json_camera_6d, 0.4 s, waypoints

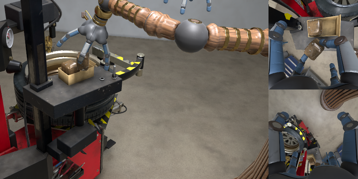R 265 -427 1612, -8 83 55, -33 50 -80, 195, tips 0 -110 179, 109 0 179, 0 109 179, -109 0 179. L -228 -150 1438, -44 72 53, 13 -53 84, 63, tips 0 41 178, 115 0 177, 0 -42 178, -115 0 177. Camera 844, 8 -83 -55
{"right": {"position": [0.265, -0.427, 1.612], "rotation": [0.941, 0.247, -0.233, -0.330, 0.498, -0.802], "gripper": 0.195, "thumb": [0.000, -0.110, 0.179], "index": [0.109, 0.000, 0.179], "middle": [0.000, 0.109, 0.179], "ring": [-0.109, 0.000, 0.179]}, "left": {"position": [-0.228, -0.150, 1.438], "rotation": [-0.887, -0.441, -0.139, 0.134, -0.533, 0.835], "gripper": 0.063, "thumb": [0.000, 0.041, 0.178], "index": [0.115, 0.000, 0.177], "middle": [0.000, -0.042, 0.178], "ring": [-0.115, 0.000, 0.177]}}

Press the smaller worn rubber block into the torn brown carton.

{"right": {"position": [0.264, -0.427, 1.613], "rotation": [0.940, 0.248, -0.233, -0.330, 0.498, -0.802], "gripper": 0.195, "thumb": [0.000, -0.110, 0.179], "index": [0.109, 0.000, 0.179], "middle": [0.000, 0.109, 0.179], "ring": [-0.109, 0.000, 0.179]}, "left": {"position": [-0.223, -0.173, 1.475], "rotation": [-0.885, -0.289, -0.365, -0.156, -0.555, 0.817], "gripper": 0.049, "thumb": [0.000, 0.033, 0.175], "index": [0.116, 0.000, 0.177], "middle": [0.000, -0.028, 0.173], "ring": [-0.115, 0.000, 0.177]}}
